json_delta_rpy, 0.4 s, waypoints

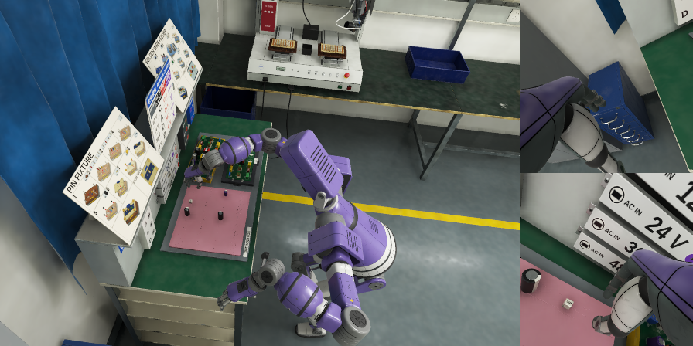R 696 -203 98, 0 -1 -100, 99 -11 0, 17, tips 15 24 124, 15 70 126, 6 43 74, -10 40 66. L 420 380 197, 0 0 -100, -97 -26 0, 96, tips 15 12 123, 21 -106 124, 4 -106 125, -13 -107 122. Base. Camera 373 950 1480, 1 -68 -73, -100 -7 6

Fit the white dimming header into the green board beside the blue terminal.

{"right": {"position": {"x": 11.3, "y": 19.8, "z": -32.9}, "rotation": {"roll": 0.4, "pitch": -0.2, "yaw": 3.8}, "grip": 0.17, "thumb": {"thumb_x": -0.1, "thumb_y": 0.1, "thumb_z": 0.0}, "index": {"index_x": -0.5, "index_y": 0.3, "index_z": -0.2}, "middle": {"middle_x": -0.4, "middle_y": -0.3, "middle_z": -0.4}, "ring": {"ring_x": -0.1, "ring_y": 0.8, "ring_z": -0.7}}, "left": {"position": {"x": 0.1, "y": 0.0, "z": 0.1}}, "base": {"forward": 0.0, "left": -0.2, "turn_left": 0.0}}
